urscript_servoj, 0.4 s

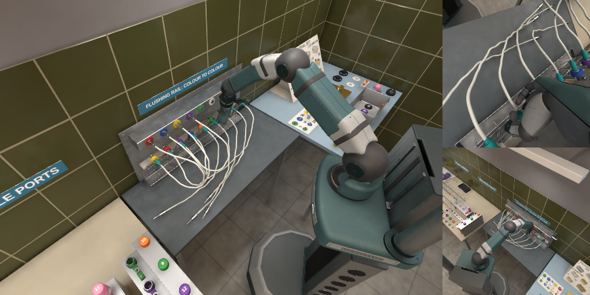R joints 34 57 78 33 -109, 556 -384 151, -3 -67 -74, 32 70 -64, 8, tips 18 30 107, 18 64 107, 6 43 73. Torso joints 790. Base. Camera 335 516 983, 18 -63 -75, -96 -28 1
servoj([0.6006, 0.9938, 1.3680, 0.5708, -1.9018])
rq_move(233)
set_thumb([0.018, 0.030, 0.107])
set_index([0.018, 0.064, 0.107])
set_middle([0.006, 0.043, 0.073])
set_torso([0.790])
set_base([0.000, 0.000, 0.0000])

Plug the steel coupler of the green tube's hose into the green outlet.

servoj([0.5978, 0.9406, 1.4147, 0.5769, -1.8990])
rq_move(236)
set_thumb([0.018, 0.031, 0.106])
set_index([0.018, 0.063, 0.107])
set_middle([0.006, 0.043, 0.074])
